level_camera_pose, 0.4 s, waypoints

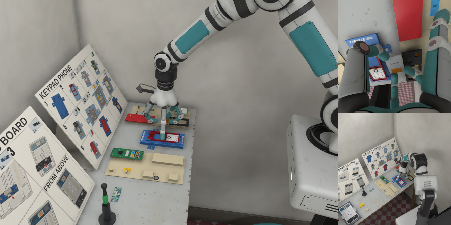R 7 640 913, -1 100 0, 95 1 30, 44, tips 0 -31 132, 106 -34 136, 17 23 132, -17 24 132, -108 -35 133. Camera 1439, 3 55 84, 100 -5 0
R502660478499600500595501530044t500500500i500500500m500500500r500500500l500500500

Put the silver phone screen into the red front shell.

R499661463500600500596500526043t500501500i502499498m499499499r501499500
